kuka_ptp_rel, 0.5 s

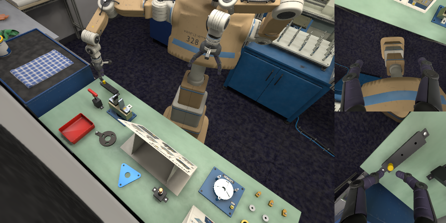R joints 87 84 -120 80 -57 5 63, 242 -623 83, 0 0 -100, 91 42 0, 26, tips 0 -22 145, 0 21 146. L joints 140 0 -99 102 -68 46 -73, 281 38 416, 0 0 -100, 0 -100 0, 126, tips 0 75 146, 0 -74 147. Torso joints 659. Base. Camera 989 41 1004, -56 -13 -82, -31 95 6

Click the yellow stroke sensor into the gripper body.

R: PTP_REL {A1 -0.26, A2 0.02, A3 -0.14, A4 0.04, A5 0.42, A6 0.03, A7 0.05}
R: GRIP(29.3)
R: SET_thumb({thumb_x 0.0, thumb_y -4.3, thumb_z 1.7})
R: SET_index({index_x 0.0, index_y 7.4, index_z 2.8})
L: PTP_REL {A1 0.02, A2 -0.04, A3 0.04, A4 0.00, A5 -0.01, A6 0.01, A7 0.05}
